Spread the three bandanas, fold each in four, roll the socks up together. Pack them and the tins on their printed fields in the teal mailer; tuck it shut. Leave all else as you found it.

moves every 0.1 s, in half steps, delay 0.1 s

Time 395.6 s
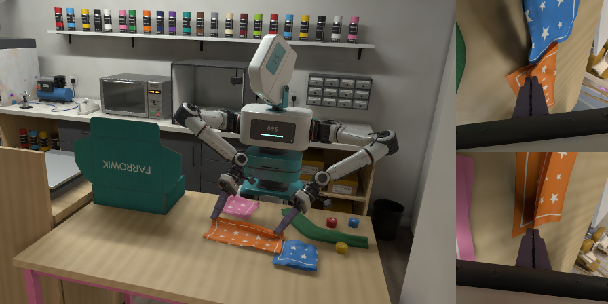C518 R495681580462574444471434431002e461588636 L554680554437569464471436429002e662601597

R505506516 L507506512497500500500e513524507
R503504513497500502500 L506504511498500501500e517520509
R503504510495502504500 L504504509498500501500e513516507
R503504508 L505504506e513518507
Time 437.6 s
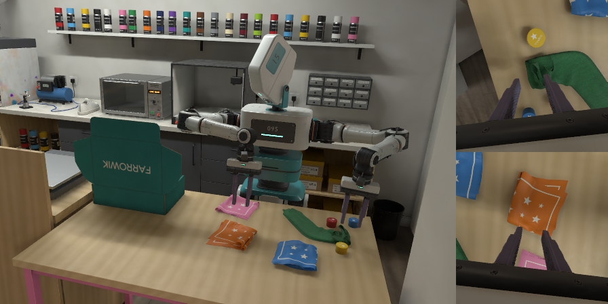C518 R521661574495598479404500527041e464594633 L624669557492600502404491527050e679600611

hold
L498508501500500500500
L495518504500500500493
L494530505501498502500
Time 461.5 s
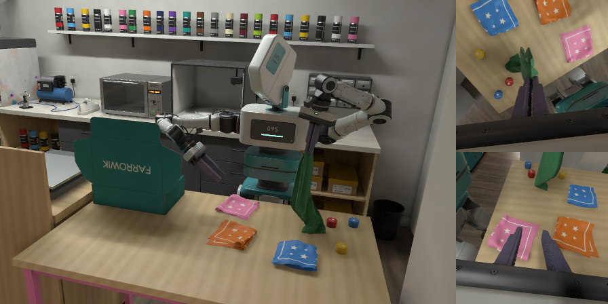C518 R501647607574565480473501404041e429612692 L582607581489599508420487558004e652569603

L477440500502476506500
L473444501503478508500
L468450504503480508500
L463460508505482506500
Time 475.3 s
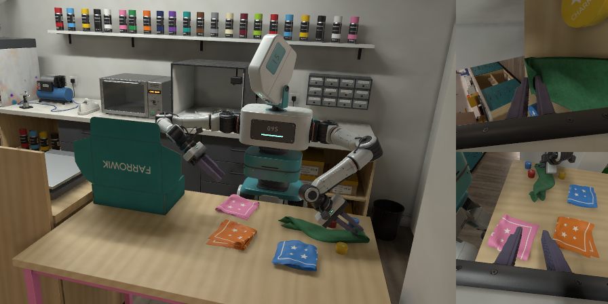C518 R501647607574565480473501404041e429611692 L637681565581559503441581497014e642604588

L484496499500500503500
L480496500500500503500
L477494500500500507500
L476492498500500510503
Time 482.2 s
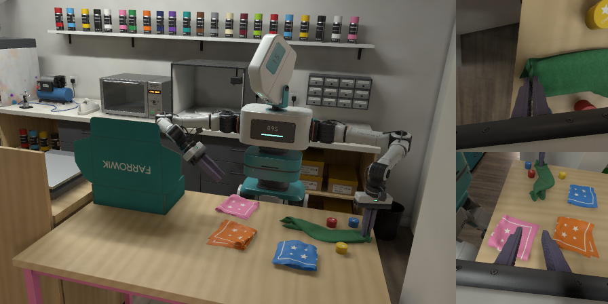C518 R501647607574564480473500404041e429611692 L643686565496600499400496495004e690607625

L494486499501502479500
L494478499502500473500
L493476500503500468500
L492478499503500465500
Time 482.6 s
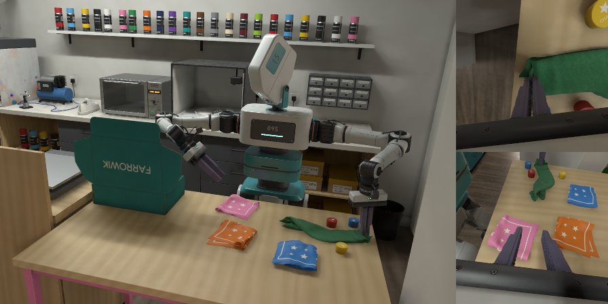C518 R501647607574565480473501404041e429611692 L642683565511599500401511496004e686605619

L488482497500500464500
L483486498500500464500
L480492500502502463500
L480496500502500463500
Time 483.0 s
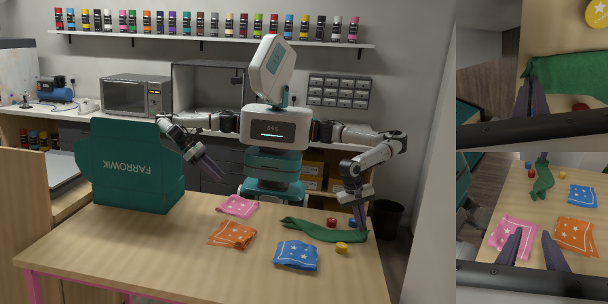C518 R501647607574565480473500404041e429611692 L639679565537593502407537496004e675602606

L480500500502500466500e426492449
L480506500502500466500
L479510499501500469500e420500458
L479512499501500469500e414496463
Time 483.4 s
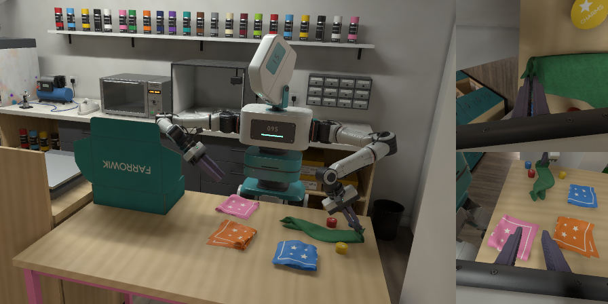C518 R501647607574565480473501404041e429611692 L635679565560580503420561497004e658601595

L482512499501500472500
L483510501501500474500
L486510501501500479500
L490506500501502484500e454508490
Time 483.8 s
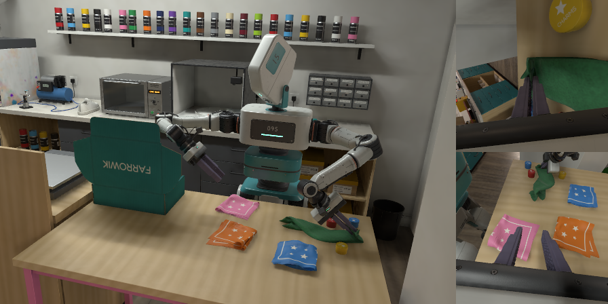C518 R501648607574565480473501404041e429611692 L631681564576564504436576497004e641603588

Le476498495
hold
L500502500
hold
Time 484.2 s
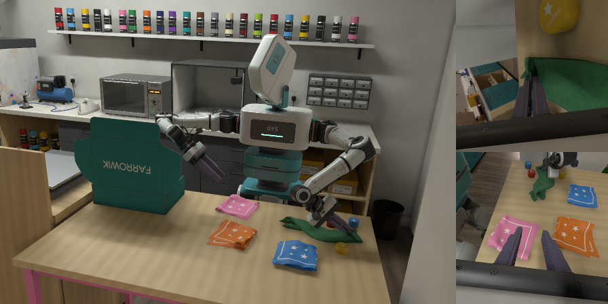C518 R501648607574565480473501404041e429611692 L629682564581559503441581498004e635604587

hold
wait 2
L500500497
hold
hold
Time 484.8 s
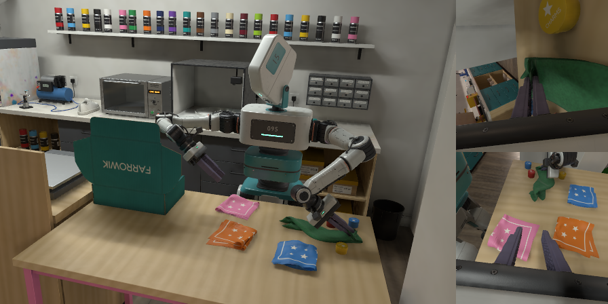C518 R501647607574565480473501404041e429611692 L629682564581559503441581498004e635604587

hold
L501496502500498497512
L502492503
hold
L503494500
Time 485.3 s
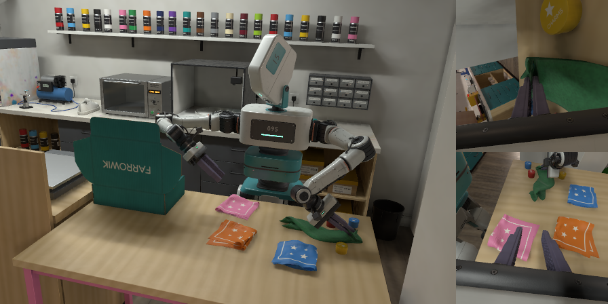C518 R501647607574565480473501404041e429611692 L629681564581558504442581498004e635604587

hold
hold
L494500499
L490498500498500501500
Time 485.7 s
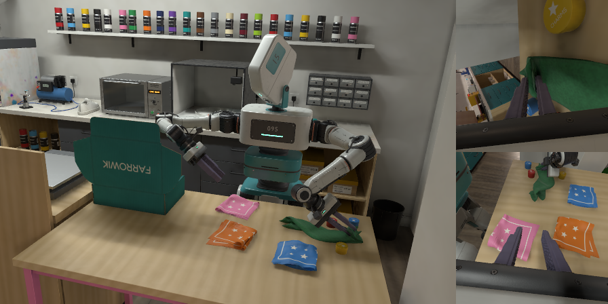C518 R501647607574565480473501404041e429611692 L630680564581558504442581498016e635603587

L484496499500500503500
L479496499501500504500
L474496499499500506500e486492498
L474494499499500508500e487480500
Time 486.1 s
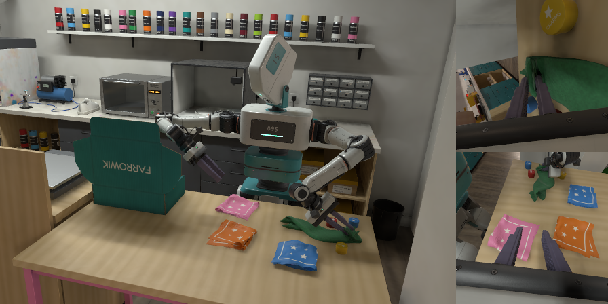C518 R501647607574565480473501404041e429611692 L626680564580560504440580498016e633603586

L478488497499500511500
L482486499499500516506
L489480499500500523500
L494476499499500528511
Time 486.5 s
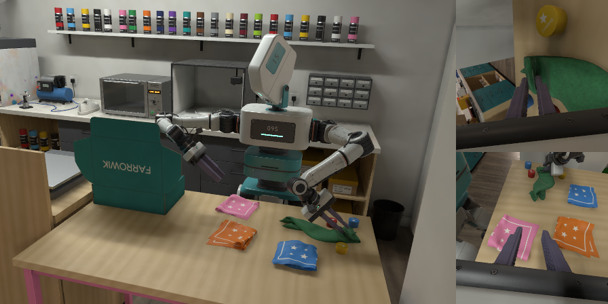C518 R501648607574564480473501404041e429611692 L621678564575566503434575497016e633599587

L498474501499500531500
L501474502500500533504
L507478500498500534500
L513482500498498534503
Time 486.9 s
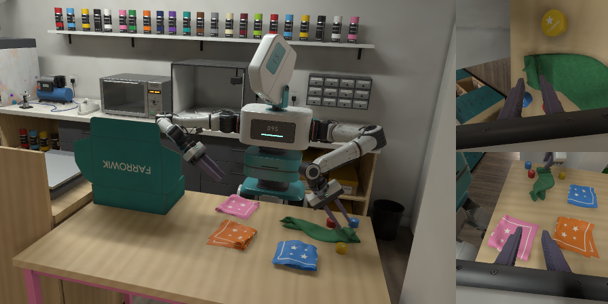C518 R501647607574564480473501404041e429611692 L621672564557582502418557497031e648593591

L518488501498498534500
L523494500498500534503
L528500501500500533500
L531502501500500533503
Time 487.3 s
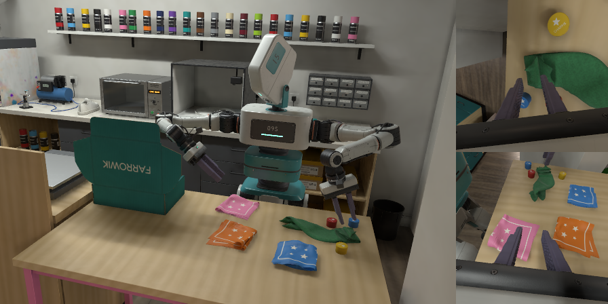C518 R501647607574564480473501404041e429611692 L625669564533594501406533495037e666594601

L531500501498500534500
L531500501497500532504
L527500502499500528500
L523500500499500526500
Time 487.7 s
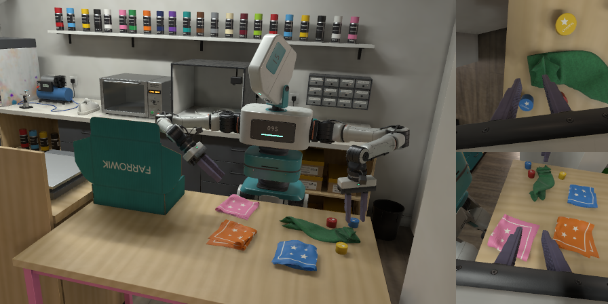C518 R501647607574564480473501404041e429611692 L631669564508600500400508495044e682599614

L518500501500500520500
L514500502500500513500
L507500500499500506500
hold
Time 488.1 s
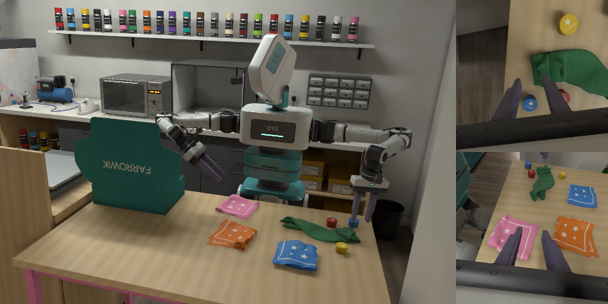C518 R501647607574564480473501404041e429611692 L636669565493600500400493495044e688603623

hold
hold
L494508499
L488518497501500502495
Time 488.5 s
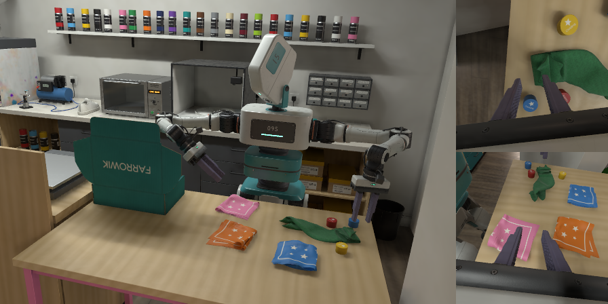C518 R501647607574565480473501404041e429611692 L636669565492600499400492495044e689603623

L482528496
L480534493500500503494
L481534495
L486530495
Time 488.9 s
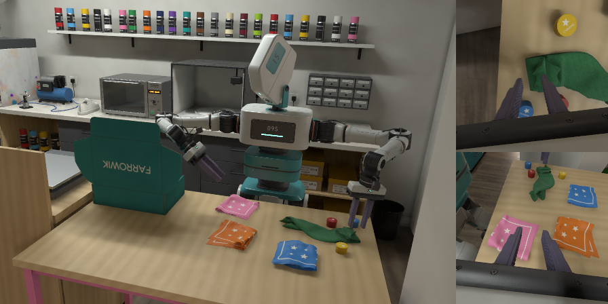C518 R501647607574565480473501404041e429611692 L632676563491600500401491495038e687603621

L493528498
L499526498
L501524502
L500520500
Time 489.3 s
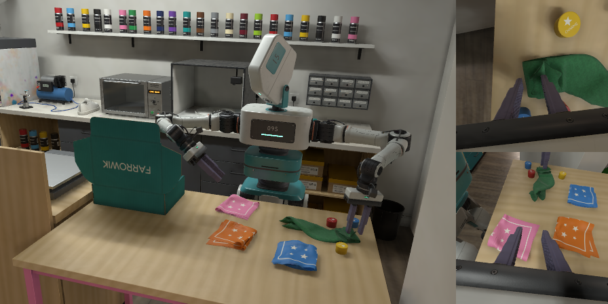C518 R501647607574565480473501404041e429611692 L630682563490600500401490495038e686604619

L500516500
L500512500
hold
hold
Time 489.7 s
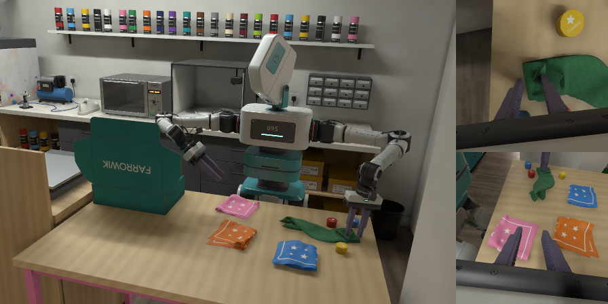C518 R501647607574564480473500404041e429611692 L630685563490600500401490495038e686605619

hold
L501506502
hold
L501504502
hold
L500504500500502500493
L498504501
L496504501502500499486
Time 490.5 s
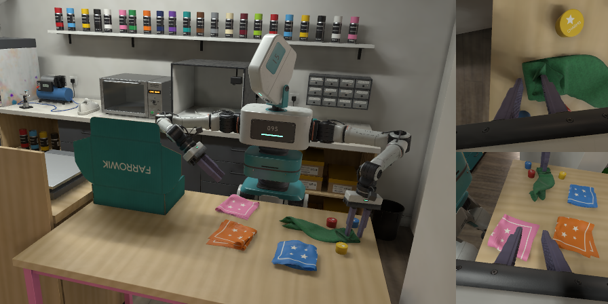C518 R501647607574564480473501404041e429611692 L630685563490599499401490496038e686605619

L496504501
L496504501500500500482
L498504501
L496506501502500499492
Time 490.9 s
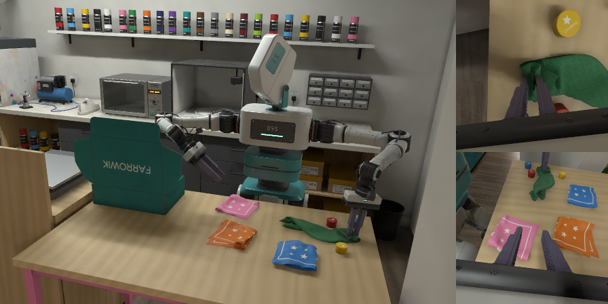C518 R501647607574564480473501404041e429611692 L629684563489599499401489496017e686605619

L493504500502500499492
L493504500502500499495
L493506500
hold
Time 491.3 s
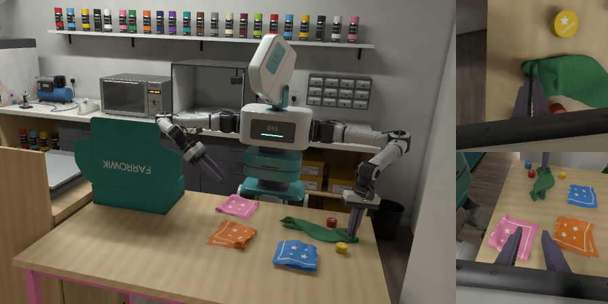C518 R501647607574564480473500404041e429611692 L628684563490599500401490496004e685605618

hold
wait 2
L507504500
L514502499
L526502498
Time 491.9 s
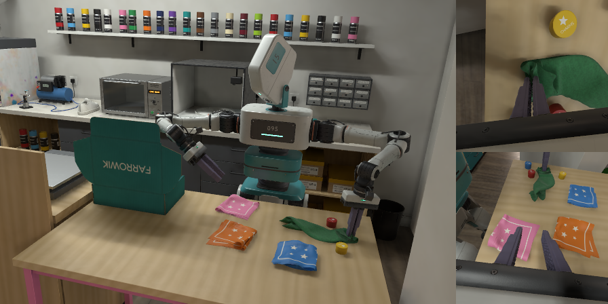C518 R501647607574564480473500404041e429611692 L628684563490599500401490496004e685605617

L535500496
L541496494
L542494493
L538494494499500496500
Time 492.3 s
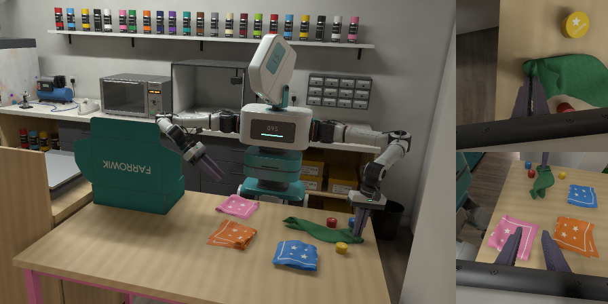C518 R501647607574564480473501404041e429611692 L634684562489599500401489496004e687606621

L532492493498500491500
L521490494501500484500
L510490497501500479500
L502488499501500472500
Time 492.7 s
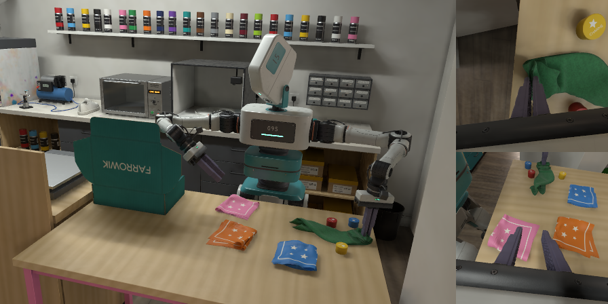C518 R501647607574565480473501404041e429611692 L641682561495600500400495496004e688605621

L497488500503500468500
L494490499502498466500
L492490499502498466500
L487492500502500466500e448480449
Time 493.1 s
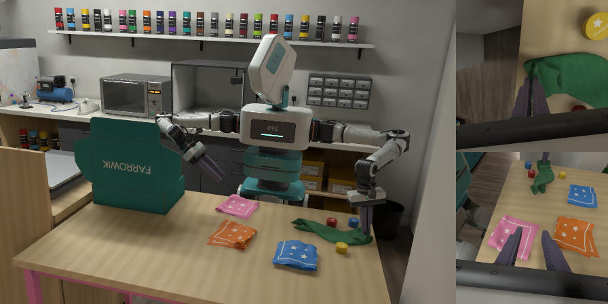C518 R501647607574565480473501404041e429611692 L641680560519598501402519495004e681603613

L486494501502500466500e444482450
L484494499500500467500e441486452
L484496499501500469500
L484500499503500468500
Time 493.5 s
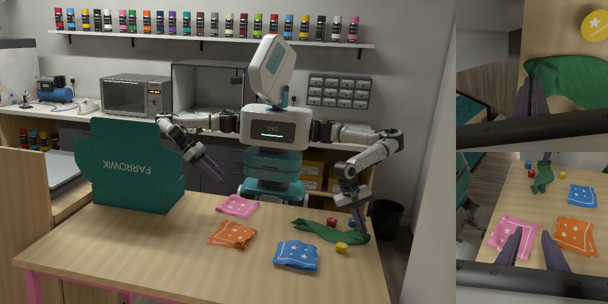C518 R501647607574565480473501404041e429611692 L638678560543590502410543496004e668599601

L483504501502500466500
L482508499502500466500
L482510499502502466500
L482510499501502469500
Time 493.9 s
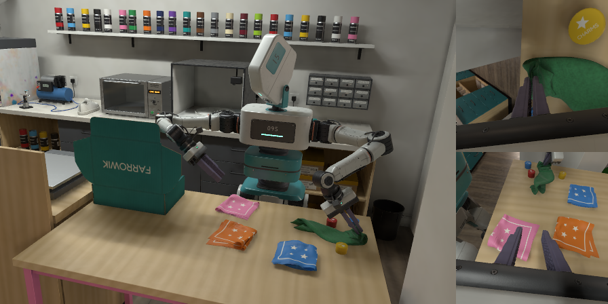C518 R501647607574565480473501404041e429611692 L634678560564576503424565496004e652600592

L484510499502500473500e425512477
L487508500500500480500e438504485
L490504500500500487500e458502492
L496502501501500494500e479502496
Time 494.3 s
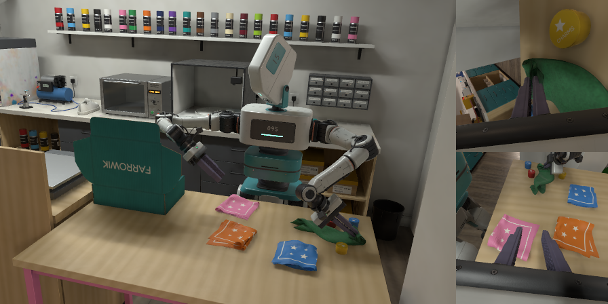C518 R501648607574565480473501404041e429611692 L631680560579561503439579497004e636603587

Le494498499
hold
hold
L497500500
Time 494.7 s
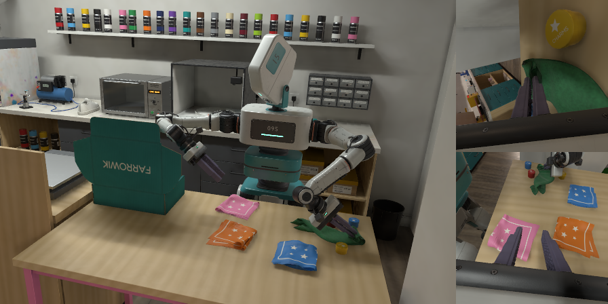C518 R501647607574565480473501404041e429611692 L630681560581559504441581498004e634603586

L493500498
L489502499
L486502498
L486500498499500498500
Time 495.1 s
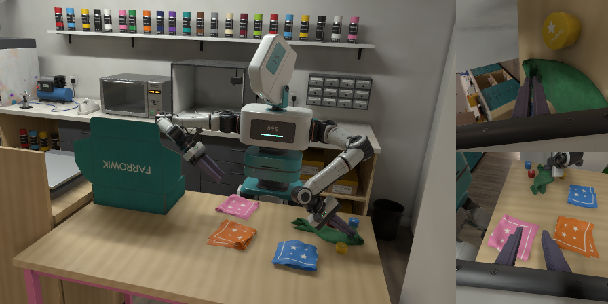C518 R501647607574565480473501404041e429611692 L628681560581559504441581498004e633603586

L490500500
hold
hold
hold
L499500498501500502512
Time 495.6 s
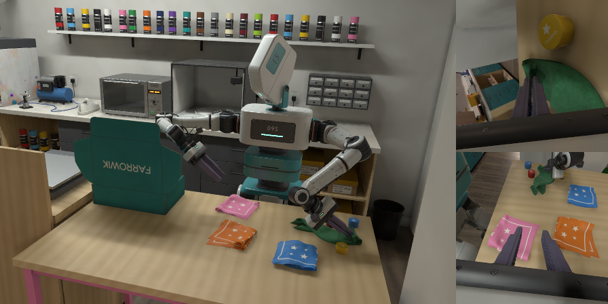C518 R501647607574565480473501404041e429611692 L627681560581559503442581497004e630604586

L499498498
L500496500
L503496500
hold
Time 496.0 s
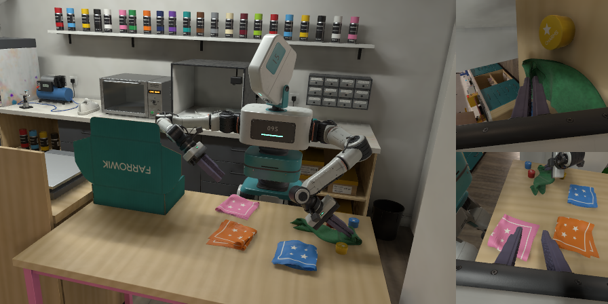C518 R501647607574565480473501404041e429611692 L627680560581559504441581498014e631603586

L500498500
L494498499
L490498500
L484498499500500503500
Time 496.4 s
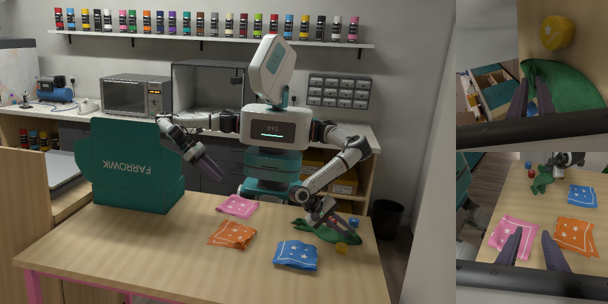C518 R501647607574565480473501404041e429611692 L626680559581559504441581498016e631603586

L482496499499500506500
L479492499500500507500
L476490498499500508503
L479488499500500513500
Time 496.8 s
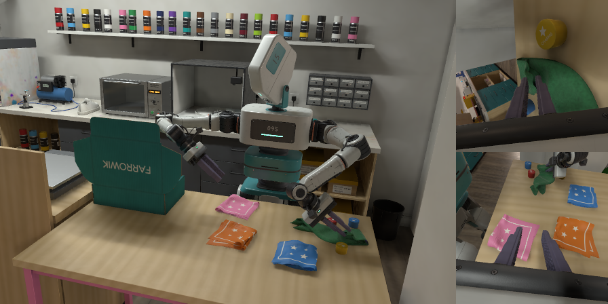C518 R501647607574565480473501404041e429611692 L622679559578563504437578498016e629602586

L486484501500500520507
L493478500499500526500
L497476500499500528504
L499476498499500531500
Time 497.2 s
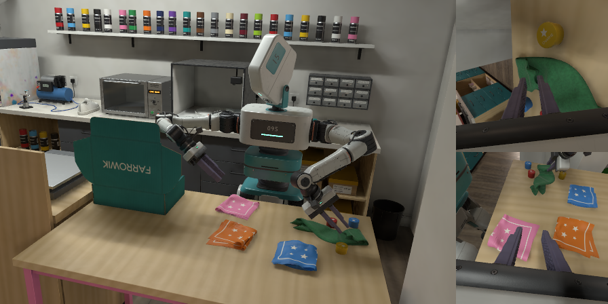C518 R501647607574564480473501404041e429611692 L619675559567574503426567497027e635598587

L503476500499500531504
L508478501499500531500
L511484501500500533503
L517492499498498534500
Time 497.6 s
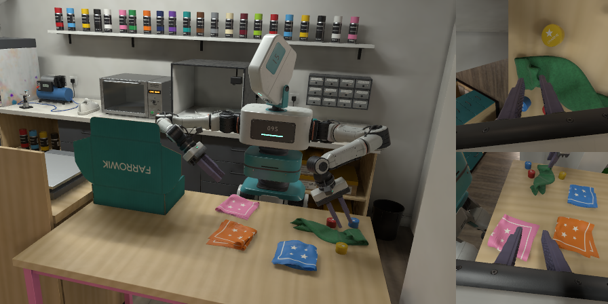C518 R501647607574564480473501404041e429611692 L620670559547588502412547497034e651594592

L523496500498498534504
L527500502500500533500
L528500501499500531503
L528500501499500531500
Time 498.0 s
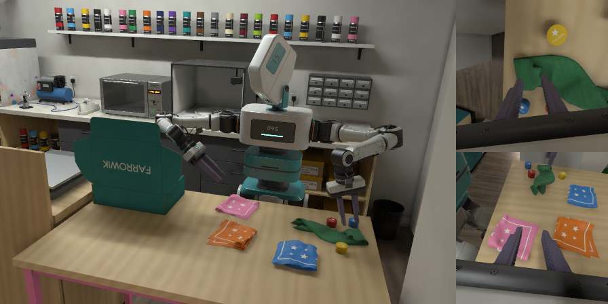C518 R501647607574564480473501404041e429611692 L625669559522597501403523496041e668596602

L528500501499500531503
L526502501499500528500
L521502501499500526500
L516500501499500518500
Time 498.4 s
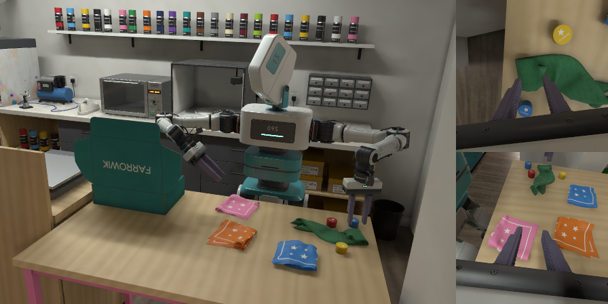C518 R501647607574564480473501404041e429611692 L631669560500600500400500496044e681600613

L511498501500500513500
hold
L502500499
L500500500500500500500
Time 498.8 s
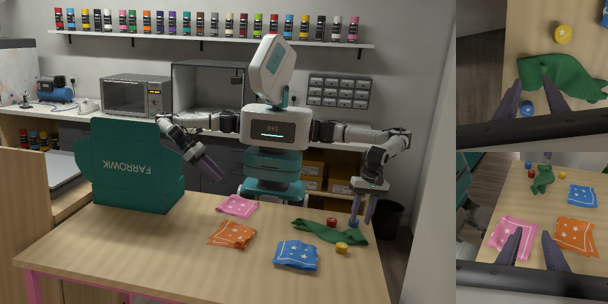C518 R501647607574565480473501404041e429611692 L633669560491600500400491496044e686602619

hold
L500502500
L504510499500500503500
L507520500500500503495
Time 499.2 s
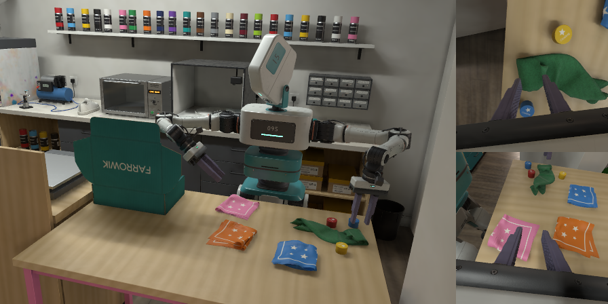C518 R501647607574565480473501404041e429611692 L633669560491600500401491496044e686602619

L512530499499500506500
L513538497499500508494
L512536499500500507500
L509532498
